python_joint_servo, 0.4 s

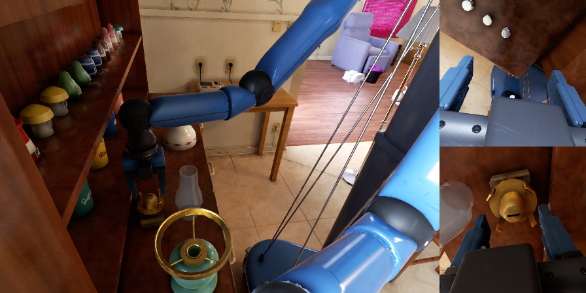R joints -20 40 54 0 -94 -76, 626 -17 112, 0 -1 -100, 99 11 0, 62. L joints 26 11 98 0 -109 0, 459 398 103, 0 0 -100, 43 -90 0, 94. Torso joints 801. Base. Camera 547 471 586, -18 -80 -57, -98 18 6
right.servo_j([-0.350, 0.700, 0.941, -0.005, -1.642, -1.332])
right.gripper.move(0.062)
left.servo_j([0.447, 0.199, 1.709, -0.002, -1.904, -0.001])
left.gripper.move(0.094)
torso.move(0.801)
base.move(0.000, 0.000, 0.000)

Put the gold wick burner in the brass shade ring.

right.servo_j([-0.349, 0.722, 0.784, -0.005, -1.507, -1.331])
